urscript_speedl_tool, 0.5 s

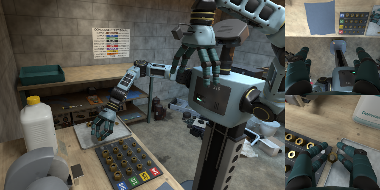R -189 504 691, -38 77 -51, -80 0 60, 20, tips 19 -19 131, 19 18 131, -19 21 132, -19 -21 132. L 152 128 478, 0 100 0, -52 0 86, 112, tips 19 66 131, 19 -66 131, -19 -66 131, -19 66 131. Base. Camera 581, 2 38 92, 100 -5 0

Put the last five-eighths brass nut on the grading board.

speedl(in_tool([0.004, -0.040, 0.038, 0.10, 0.00, -0.11]), a=5) # right
rq_move(206) # right
set_thumb([0.000, 0.000, 0.000]) # right
set_index([0.000, 0.000, 0.000]) # right
set_middle([0.000, -0.004, -0.001]) # right
set_ring([0.000, 0.006, -0.001]) # right
speedl(in_tool([0.000, -0.001, 0.000, 0.00, 0.00, 0.00]), a=5) # left
rq_move(0) # left
set_thumb([0.000, 0.000, 0.000]) # left
set_index([0.000, 0.000, 0.000]) # left
set_middle([0.000, 0.000, 0.000]) # left
set_ring([0.000, 0.000, 0.000]) # left
set_base([0.000, 0.000, 0.000])
